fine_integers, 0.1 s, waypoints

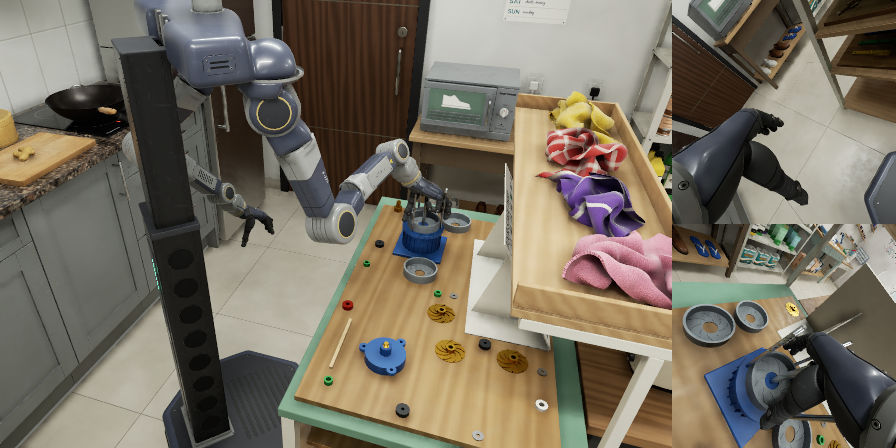R 561 -134 924, 0 -4 -100, 96 -28 2, 96, tips 15 -13 123, 24 106 124, 6 106 125, -10 41 65, -22 40 58. L 191 289 707, 0 0 -100, -96 -29 0, 96, tips 15 12 123, 21 -106 124, 4 -106 125, -13 -107 122, -28 -104 102. Base. Camera -243 -1087 1655, 40 75 -53, 89 -46 2
56054,-13394,92440,24873,18582,-360,9600,1455,-1268,12282,2418,10621,12399,586,10614,12536,-979,4085,6513,-2178,3970,5844,19084,28875,70675,25263,-18648,9,9600,1502,1199,12309,2112,-10567,12423,400,-10621,12530,-1256,-10689,12155,-2817,-10437,10222,0,0,0

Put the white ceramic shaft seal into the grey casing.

56032,-13405,92486,24874,18582,-361,9600,1462,-1270,12295,2411,10653,12400,580,10636,12533,-981,4097,6574,-2160,3971,5847,19091,28876,70672,25132,-18832,-11,9600,1501,1197,12309,2112,-10565,12424,400,-10619,12530,-1257,-10691,12154,-2817,-10436,10223,-6,4,-1
